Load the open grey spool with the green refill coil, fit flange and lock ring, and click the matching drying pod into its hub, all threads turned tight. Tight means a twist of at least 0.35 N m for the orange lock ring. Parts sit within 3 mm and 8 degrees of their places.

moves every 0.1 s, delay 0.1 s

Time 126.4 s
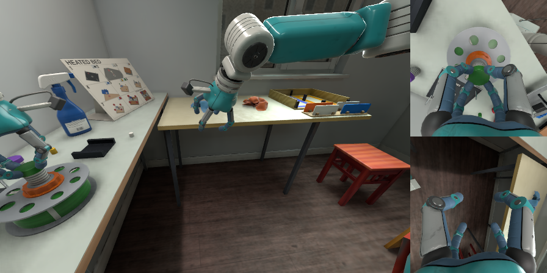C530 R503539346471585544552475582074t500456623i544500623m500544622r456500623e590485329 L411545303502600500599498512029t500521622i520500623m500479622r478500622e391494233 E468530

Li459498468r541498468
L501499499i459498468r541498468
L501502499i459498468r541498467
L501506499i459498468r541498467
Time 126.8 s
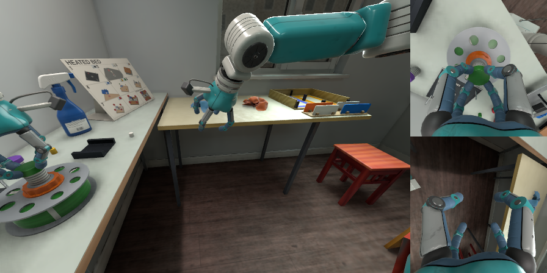C530 R503539346471585544552475582074t500456623i544500623m500544622r456500623e590485329 L411545303502600500599498512029t500521622i520500623m500479622r478500622e391494233 E468530

L500509499i459498468r541498467
L500510500i459498468r541498467
L501509500i459498468r541498467
L501507499i459498468r541498467
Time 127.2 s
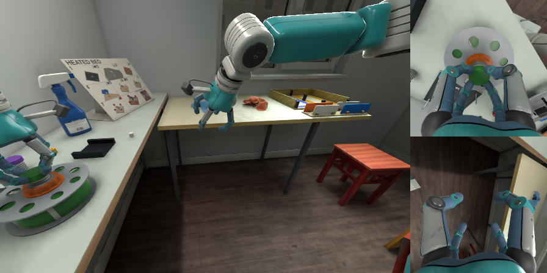C530 R503539346471585544552475582074t500456623i544500623m500544622r456500623e590485329 L411549303502600500599498512029t500521622i520500623m500479622r478500622e392496233 E468530

L500505498i459498468r541498467
L500505499i459498468r541498467
L500505499i459498468r541498467
L500508499i459498469r541498468
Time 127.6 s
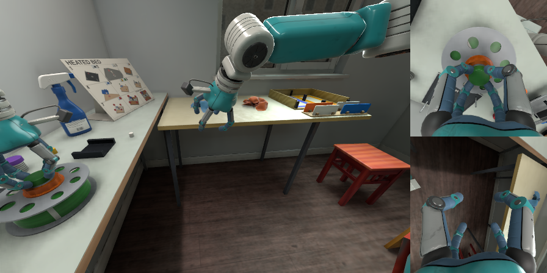C530 R503539346471585544552475582074t500456623i544500623m500544622r456500623e590486329 L411552303502600500599498512029t500521622i520500623m500479622r478500622e392497233 E468530

L500511499i459498468r541498468
L500513499i459498468r541498468
L500515499i459500466m500539469
L500516499
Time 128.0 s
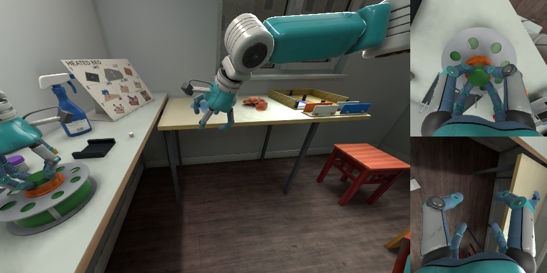C530 R503539346471585544552475582074t500456623i544500623m500544622r456500623e590486330 L410552304502600501599498512029t500521622i520500622m500479622r478500622e392497234 E468530

L500512499
L500508499
L500504499
L500500499
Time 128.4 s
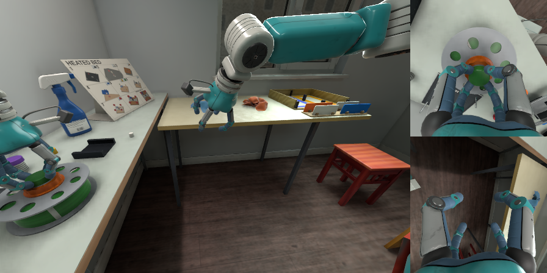C530 R503539346471585544552475582074t500456623i544500623m500544622r456500623e590486329 L410552304502600500599498512029t500522622i520500622m500479621r478500622e392497233 E468530

L500497499
L500495499
L500494499
L500494499
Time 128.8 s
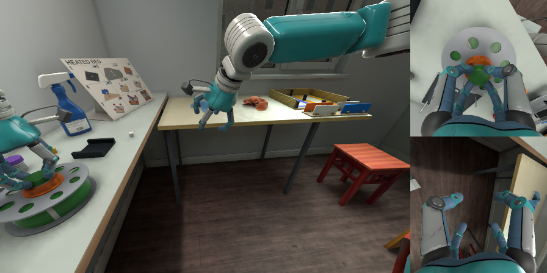C531 R503539346471585544552475582074t500456623i544500623m500544622r456500623e590485329 L411552303502600500599498512029t500522622i520500622m500479622r478500622e392497233 E468530

L501494499
hold
hold
hold
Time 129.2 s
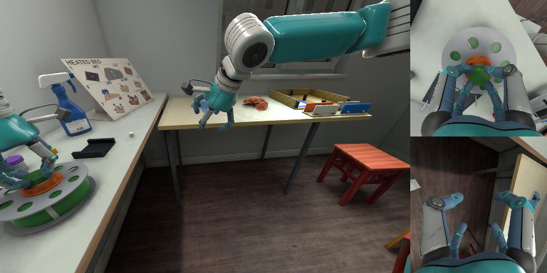C531 R503539346471585544552475582074t500456623i544500623m500544622r456500623e590485329 L411551303502600500599498512029t500522622i520500622m500479622r478500622e392496233 E468530

L501498499
L501500499
L501501499
L501501499t500478487i466500477m500532479r534500478
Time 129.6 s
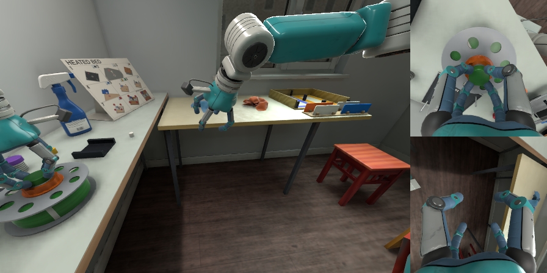C531 R503539346471585544552475582074t500456623i544500623m500544622r456500623e590485329 L411552303502600500599498512029t500522622i520500622m500479622r478500622e392496233 E468530

Lt500492497i487500495m500512495r513500495
L500499499t500501500i501500500m500499500r499500500
Lt500502500i502500500m500498500r498500500
L500499499t500503500i503500500m500498500r498500500
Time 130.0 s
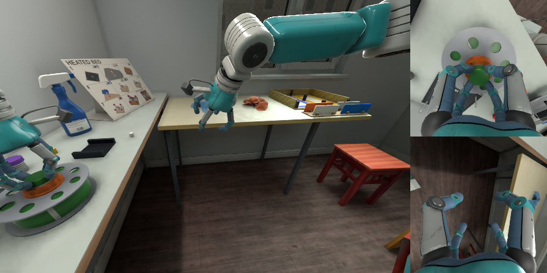C530 R503539346471585544552475582074t500456623i544500623m500544622r456500623e590486329 L411552303502600500599498512032t500523622i521500623m500478622r476500623e392497233 E468530

Lt500503500i503500500m500497500r497500500
Lt500510500i512500500m500490500r491500500
Lt500508501i511500500m500490501
Li508500500
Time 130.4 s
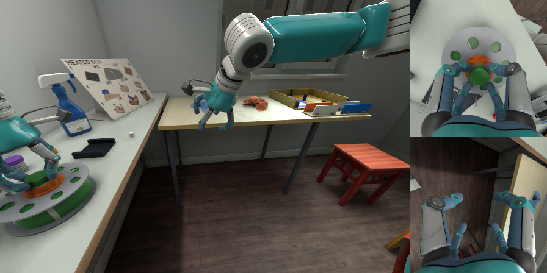C530 R503539346471585544552475582074t500456623i544500623m500544622r456500623e590486329 L411552303502600500599498512045t500530622i528500623m500472622r470500623e392497233 E468530

hold
Lt500501500
hold
hold
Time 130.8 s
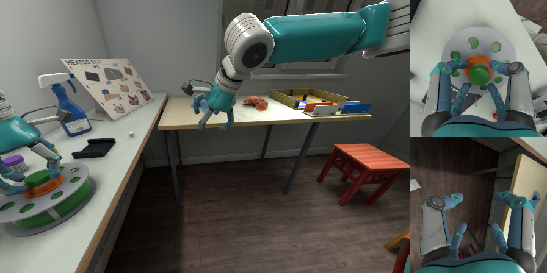C530 R503539346471585544552475582074t500456623i544500623m500544622r456500623e590486329 L411552303502600500599498512054t500534623i534500623m500466623r466500623e392497233 E468530

hold
hold
L501498500
hold
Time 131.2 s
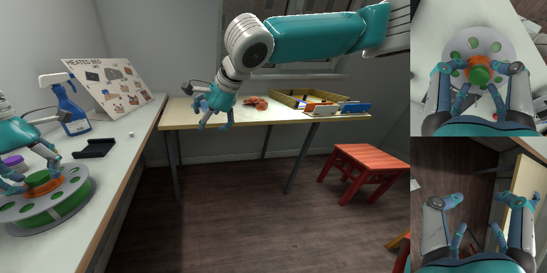C530 R503539346471585544552475582074t500456623i544500623m500544622r456500623e590485329 L411552303502600500599498512055t500534623i534500623m500466623r466500623e392497233 E468530

hold
L501499499
hold
L501497499
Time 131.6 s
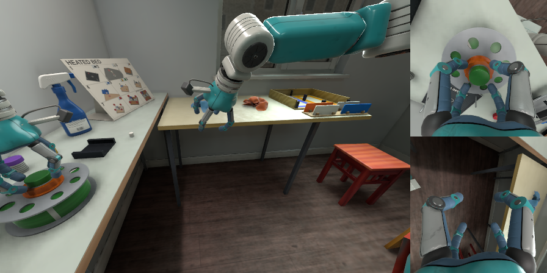C530 R503539346471585544552475582074t500456623i544500623m500544622r456500623e590485329 L411552303502600500599498512055t500534623i534500623m500466623r466500623e392497233 E468530

L501490498
L502482497501501500500
L507478489504506502500e490498490
L512478480507511505500
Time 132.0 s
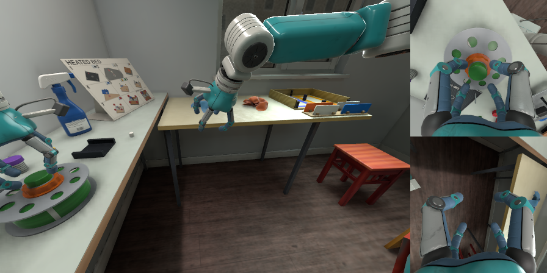C531 R503539346471585544552475582074t500456623i544500623m500544622r456500623e590485329 L412547302502600501599498511055t500534623i534500623m500466623r466500623e391495232 E468530

L517480472511515506500
L521482467513518507500
L523483465513519507500
L523483466512519507500
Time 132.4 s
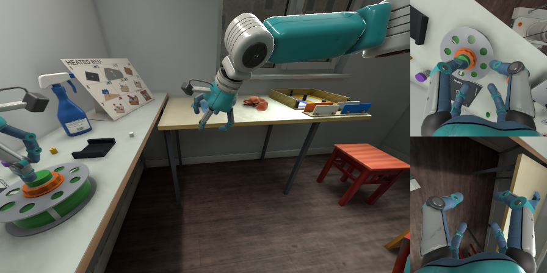C530 R503539346471585544552475582074t500456623i544500623m500544622r456500623e590486329 L419539291493598519599509487055t500534623i534500623m500466623r466500623e383495222 E468530

L521485468511517506500
L517487473510514505500
L513490480507511504500
L509493487504507503500
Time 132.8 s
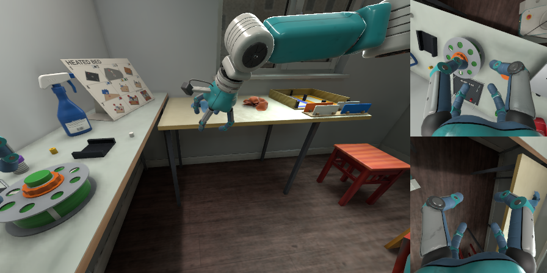C530 R503539346471585544552475582074t500456623i544500623m500544622r456500623e590486329 L427533278491592537592522467055t500534623i534500623m500466623r466500623e377493213 E468530

L504496494502503501500
hold
hold
hold
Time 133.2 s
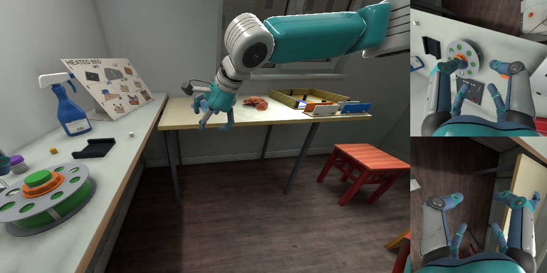C530 R503539346471585544552475582074t500456623i544500623m500544622r456500623e590485329 L428532276491591540590525464055t500534623i534500623m500466623r466500623e377492211 E468530

hold
hold
hold
hold
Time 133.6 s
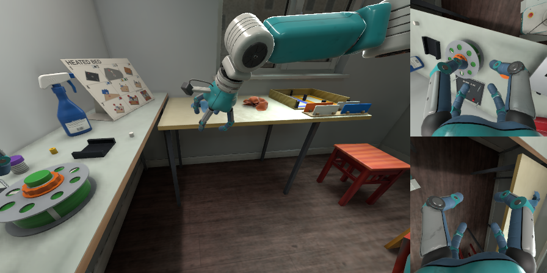C530 R503539346471585544552475582074t500456623i544500623m500544622r456500623e590486329 L428532276491591540590524464055t500534623i534500623m500466623r466500623e377492211 E468530

hold
hold
hold
hold
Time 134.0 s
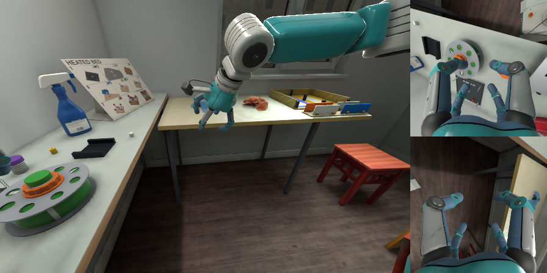C530 R503539346471585544552475582074t500456623i544500623m500544622r456500623e590486329 L428532276491591540590524464055t500534623i534500623m500466623r466500623e377492211 E468530

hold
hold
hold
hold
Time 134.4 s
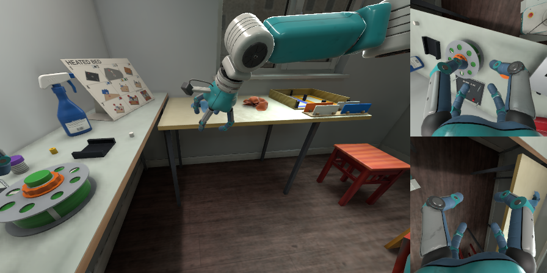C530 R503539346471585544552475582074t500456623i544500623m500544622r456500623e590486329 L428532276491591540590524464055t500534623i534500623m500466623r466500623e377492211 E468530

done
